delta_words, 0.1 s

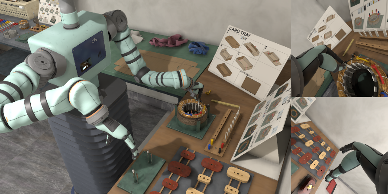R -113 600 540, 0 100 0, 85 0 -52, 81, tips 13 -10 103, 18 89 104, 3 90 105. L 199 835 1052, 10 99 7, -75 12 -65, 0, tips 12 -29 105, 14 -46 106, 5 -37 59. Base. Camera 1765, -4 61 79, 100 7 0

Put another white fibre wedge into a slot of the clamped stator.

R right 0 tipaway 0t500500500 L right 8 up 12 near 2 cw 2 open 9t500504500i498488499m500500502 B500500500
